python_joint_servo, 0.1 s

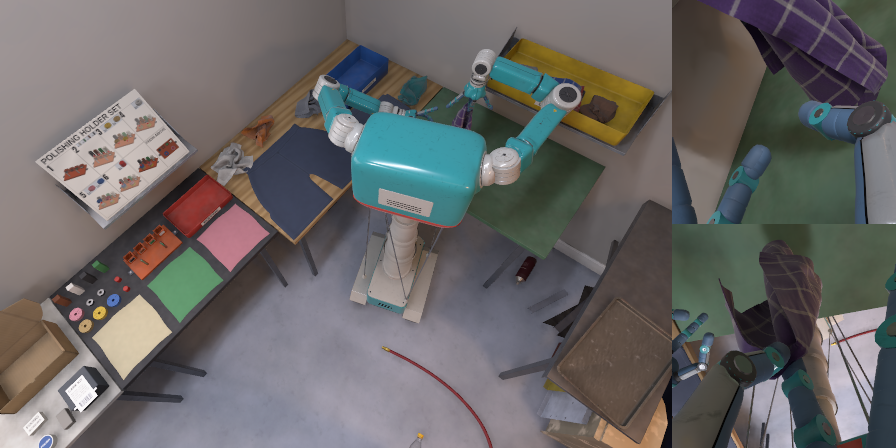R joints 88 47 -62 111 101 -99 -110, 387 -126 1193, 0 -1 -100, -97 -24 0, 0, tips 0 -4 124, 83 0 119, 0 5 128, -85 0 118. L joints 64 50 -95 106 -135 -16 -68, 403 14 1033, 13 -97 -22, -99 -15 4, 30, tips 0 22 123, 95 0 109, 0 -21 123, -95 0 110. Torso joints 577. Base. Camera -792 -85 2350, 40 22 -89, 35 -93 -8
right.servo_j([1.537, 0.823, -1.079, 1.938, 1.760, -1.732, -1.925])
right.gripper.move(0.000)
right.move_thumb(0.000, -0.004, 0.124)
right.move_index(0.083, 0.000, 0.119)
right.move_middle(0.000, 0.005, 0.128)
right.move_ring(-0.085, 0.000, 0.118)
left.servo_j([1.112, 0.870, -1.659, 1.852, -2.354, -0.288, -1.189])
left.gripper.move(0.030)
left.move_thumb(0.000, 0.022, 0.123)
left.move_index(0.095, 0.000, 0.109)
left.move_middle(0.000, -0.021, 0.123)
left.move_ring(-0.095, 0.000, 0.110)
torso.move(0.577)
base.move(0.000, 0.000, 0.000)

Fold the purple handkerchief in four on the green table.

right.move_thumb(0.000, 0.016, 0.112)
right.move_index(0.085, 0.000, 0.117)
right.move_middle(0.000, -0.026, 0.107)
left.move_index(0.097, 0.000, 0.109)
left.move_middle(0.000, -0.022, 0.123)
left.move_ring(-0.096, 0.000, 0.109)
